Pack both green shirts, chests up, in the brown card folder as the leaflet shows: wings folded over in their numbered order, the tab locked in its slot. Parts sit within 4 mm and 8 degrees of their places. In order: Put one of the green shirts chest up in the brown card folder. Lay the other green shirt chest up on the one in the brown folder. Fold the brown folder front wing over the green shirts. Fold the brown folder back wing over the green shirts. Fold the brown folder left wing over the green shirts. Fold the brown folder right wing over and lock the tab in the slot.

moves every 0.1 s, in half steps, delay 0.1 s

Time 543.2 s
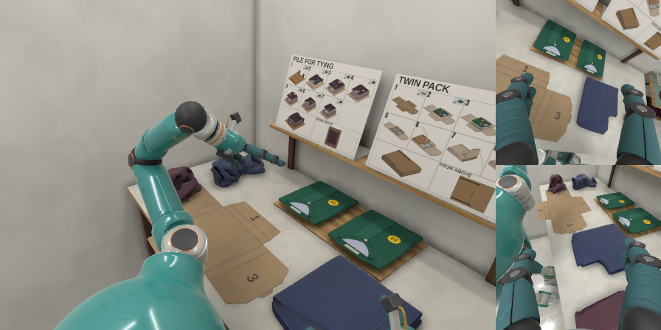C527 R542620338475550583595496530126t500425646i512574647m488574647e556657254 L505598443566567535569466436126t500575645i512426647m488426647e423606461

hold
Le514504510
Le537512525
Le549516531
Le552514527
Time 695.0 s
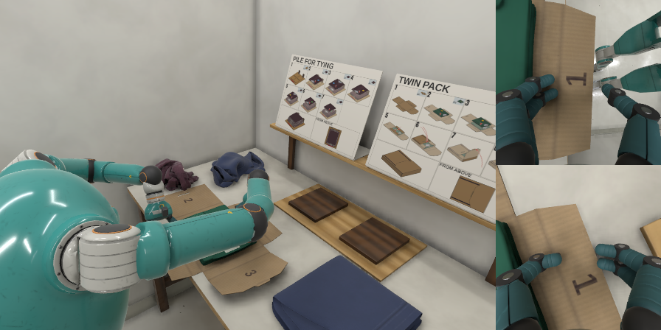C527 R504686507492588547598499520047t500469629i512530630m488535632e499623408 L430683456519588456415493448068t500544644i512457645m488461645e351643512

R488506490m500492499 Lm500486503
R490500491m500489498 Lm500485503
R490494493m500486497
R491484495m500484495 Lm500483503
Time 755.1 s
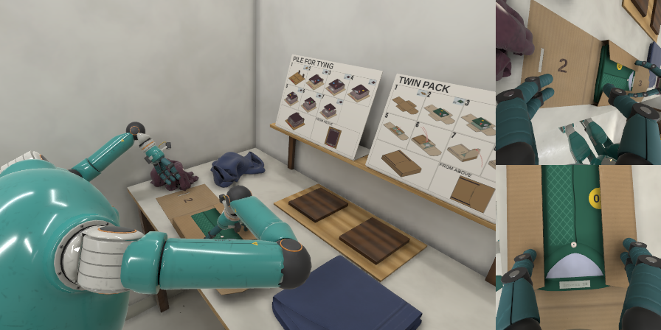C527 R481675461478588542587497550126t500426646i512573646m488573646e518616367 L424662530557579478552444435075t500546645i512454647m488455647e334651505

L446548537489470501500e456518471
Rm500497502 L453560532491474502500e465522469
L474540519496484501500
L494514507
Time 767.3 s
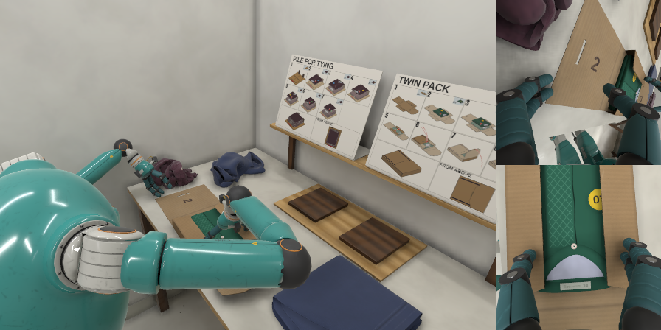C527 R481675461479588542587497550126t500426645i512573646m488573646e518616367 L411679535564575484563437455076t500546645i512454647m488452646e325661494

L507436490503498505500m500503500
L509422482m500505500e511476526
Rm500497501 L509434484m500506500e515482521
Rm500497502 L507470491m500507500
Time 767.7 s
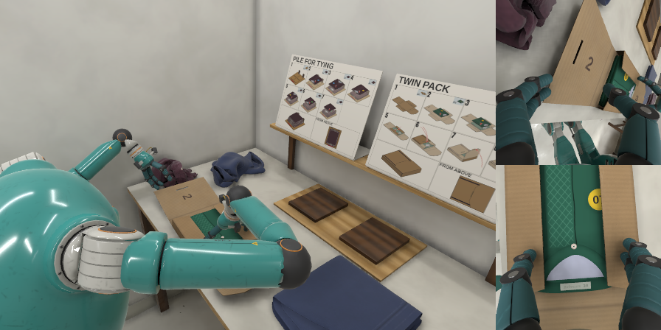C527 R481675461479588542587497550126t500426645i512573646m488573646e518616367 L412665533561578486566440455077t500546645i512454647m488450647e326656499

Rt500503502 L503494497m500507500
Lm500508500
Rt500503501 Lm500509500
L505484489
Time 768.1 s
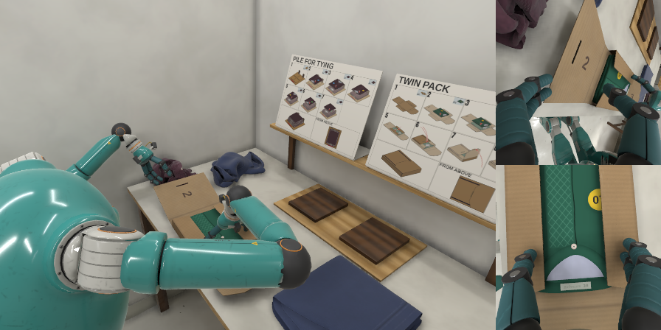C527 R481675461479588542587497550126t500426646i512573646m488573647e518616367 L413661532561578486566440455077t500546645i512454647m488451646e327655500

Rt500502500 L512454472m500509500
L517438461498498499500m500509500
Rt500501500 L522446460m500509500e504472522
Rt500500501 L520464468498500499500e496470520
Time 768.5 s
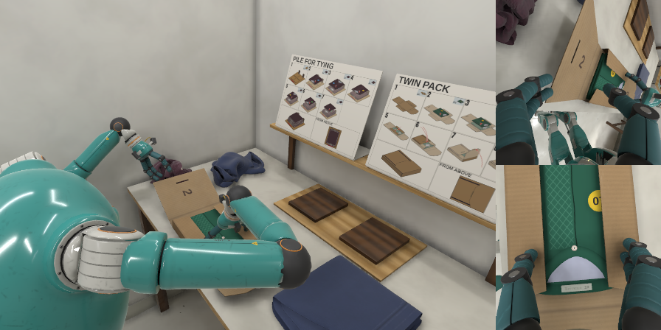C527 R481675461479588542587497550126t500427646i512573646m488573647e518616367 L415653527561578486566440455075t500546645i512454647m488454646e329652503

Rt500500501m500497500 L514482479
Rt500500501 L510492488m500505501
Rt500500499m500497500 Lm500503501
Rt500500499
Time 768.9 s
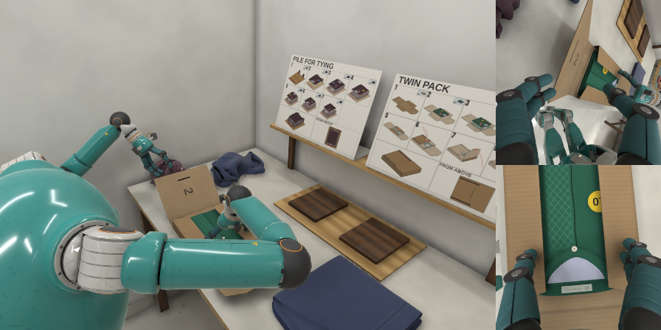C527 R481675461479588542587497550126t500427647i512573646m488573647e518616367 L417647522561578486567440455073t500546645i512454647m488458646e329647506

Lm500502501
Rt500499500 Lm500501500
Lm500501500
L505498491m500501500
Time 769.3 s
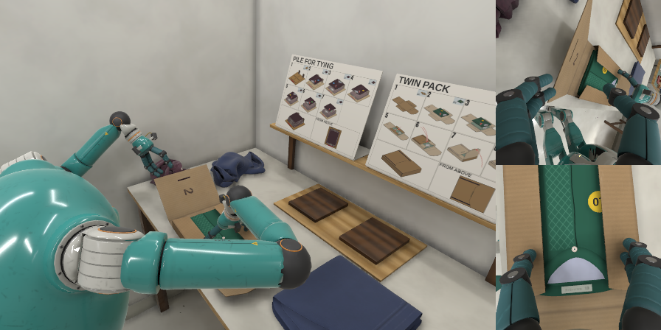C527 R481675461479588542587497550126t500426645i512573646m488573646e518616367 L418647522561578486566440455074t500546645i512454647m488457647e329647506

Rt500501500m500497502 L509488477m500500501
L504498485
L492526512m500499500
L483546530498498499500
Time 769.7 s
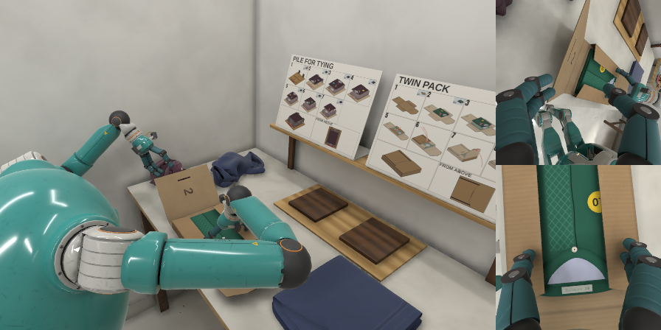C527 R481675461479588542587497550126t500425645i512573646m488573646e518616367 L419645520561578486566440455074t500546645i512454647m488456647e329647506

L479552536
L479562538
Rt500502501 L476576541
Rm500497501 L476582539501498498500
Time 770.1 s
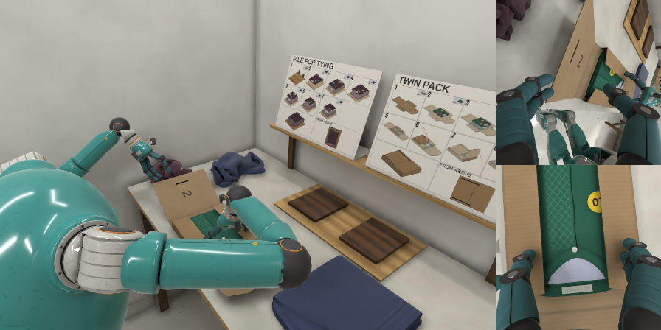C527 R481675461479588542587497550126t500425645i512573646m488573647e518616367 L414656527561578486567440456075t500546645i512454647m488454647e324650502

L480578534m500501500e490530470
L488558521m500499500
Rt500503501 L495526509m500499500
hold
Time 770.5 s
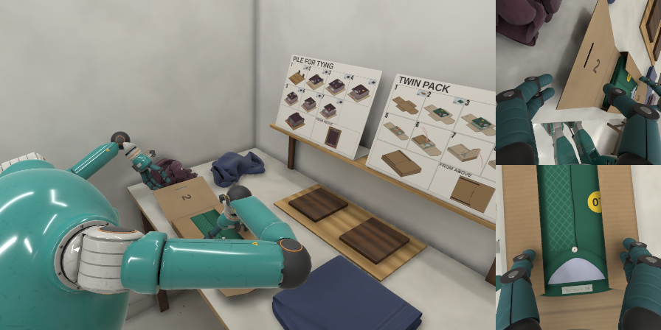C527 R481675461479588542587497550126t500425645i512573646m488573647e518616367 L410672533562577486566439456075t500546645i512454647m488455647e322656496

hold
hold
hold
Rm500497500 L506508485
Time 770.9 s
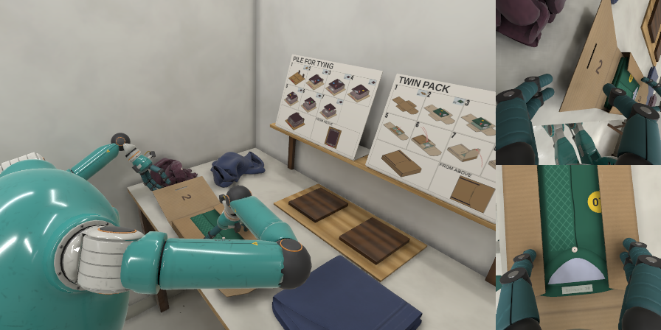C527 R481675461479588542587497550126t500426645i512573646m488573647e518616367 L410672534562577486566439456075t500546645i512454647m488455647e322656496

L513512468500498500500
L523496465
L530474469
Rt500502501 L535464464
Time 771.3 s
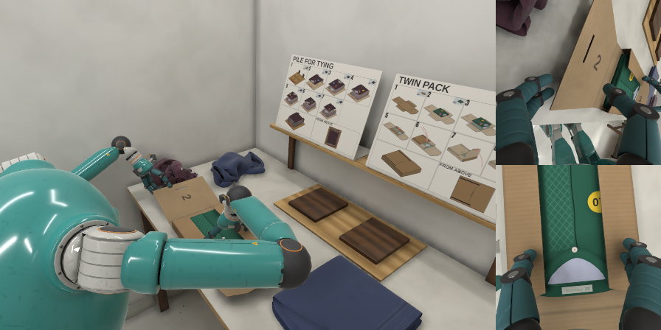C527 R481675461479588542587497550126t500426645i512573646m488573646e518616367 L411674529562578487567440457075t500546645i512454647m488455647e322658495

L538462455
L547458451498504499500e540498520
Rm500498502 L555458453498508499500e554496524
Rt500502501 L561460455500510500500m500501500e561490528
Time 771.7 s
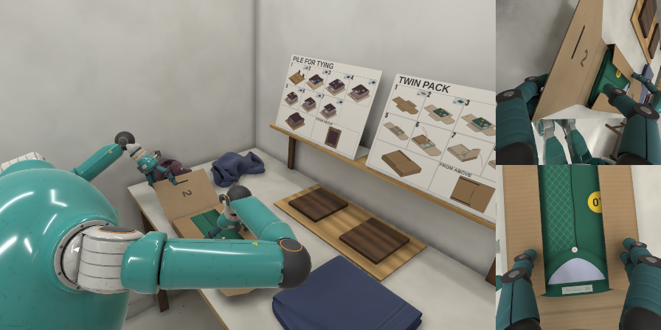C527 R481675461479588542587497550126t500426646i512573646m488573646e518616367 L421664520562578487567440456075t500546645i512454647m488454647e327657498

L564460458500510500500e565486529
L570456453498512499500e575482528
L576452451498512499500e587480525
L581460450e591480518
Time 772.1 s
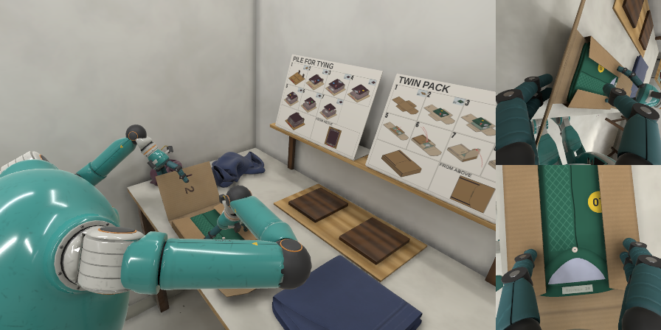C527 R481675461479588542587497550126t500427646i512573646m488573647e518616367 L435655510560578481563440451075t500546645i512454647m488454647e342654505

L585472451m500502500e587486508
Rt500501500 L587484452e585490499
L587498450e579494492
L585512451m500502500e571502483
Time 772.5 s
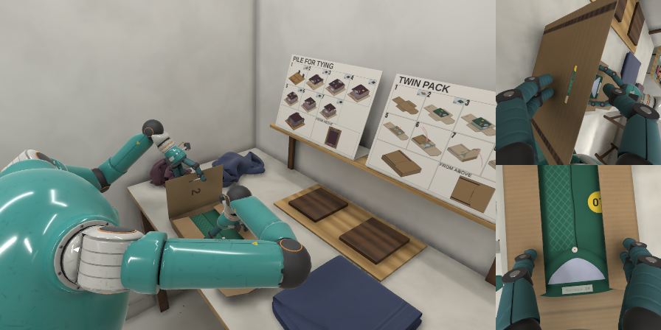C527 R481675461479588542587497550126t500427646i512573646m488573647e518616367 L454648498559578480562440449075t500546645i512454647m488454647e362650507

Rt500501500 L580522452m500503500e565506477
Rt500501500m500498500 L571534454e553512474
L559538461
L534526476
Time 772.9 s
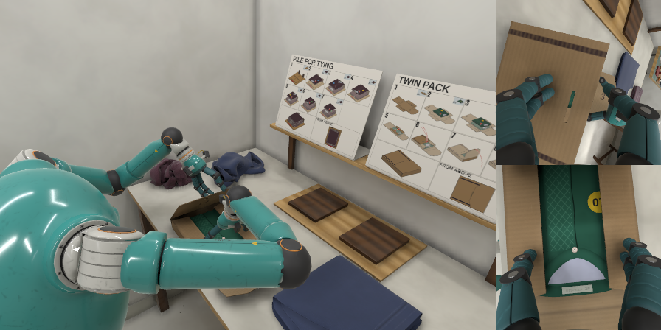C527 R481675461479588542587497550126t500426645i512573646m488573647e518616367 L470651489559578480562440449075t500546645i512454647m488455646e376651503

Rt500501501
L500502500m500499500
Rt500502501
hold
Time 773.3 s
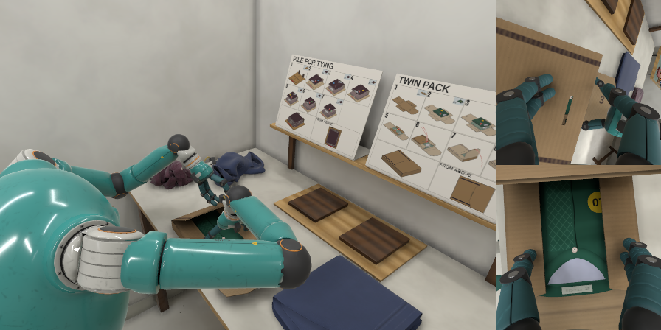C527 R481675461479588542587497550126t500426646i512573646m488573646e518616367 L476656485560578480561440449074t500546645i512454647m488456646e379652501

hold
R501500496m500498501 L518524497503506511500t500499500i500502500
R505498491 L533546495506512523500t500498499i500503499m500501499
R508500488 L517548513507514527500t500495500i500504500m500504500
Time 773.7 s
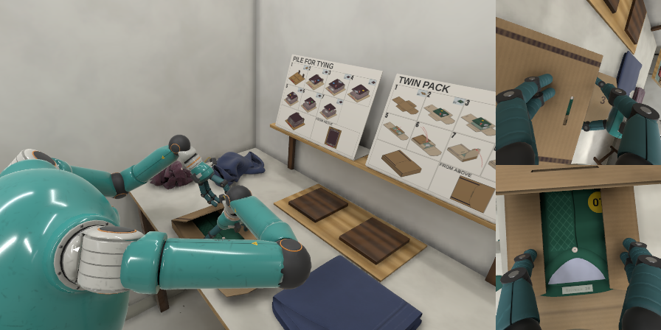C527 R481674461479588542587497550126t500427646i512573646m488573646e518616367 L477658484556580480563442447074t500546645i512454647m488456646e381651501

R510500486 L485544537509514527500t500488500i500508500m500509499
R510500486 L465538557511516526500t500500499i500501499m500499499
R508504488m500501500 L459534565513518527500i500499499e496476520
R505506491 L457530565512520524500m500492500e495476517
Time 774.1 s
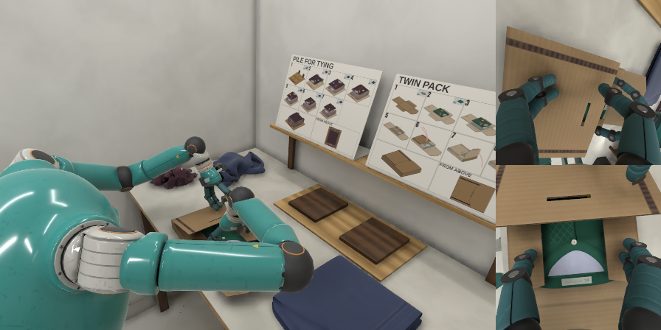C527 R483674458478588542587497550126t500427646i512573646m488571647e518615363 L475668491536591480566460437059t500538645i512460646m488463645e385645503

R504508493 L460528559510522522500m500494500e493476517
L468526545506522516500m500495500
L478528527501520513500m500499500
L491526510502516507500m500501500
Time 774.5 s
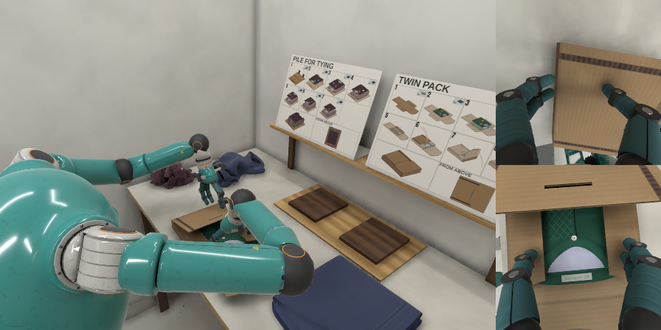C527 R483675457478588543587497550126t500427646i512573646m488573647e518615362 L466674503518597481560474424071t500545644i512457645m488456645e384640506

L501526496505510504500
L507520483505506504500t500499501
L512510480
L510510488493500496500
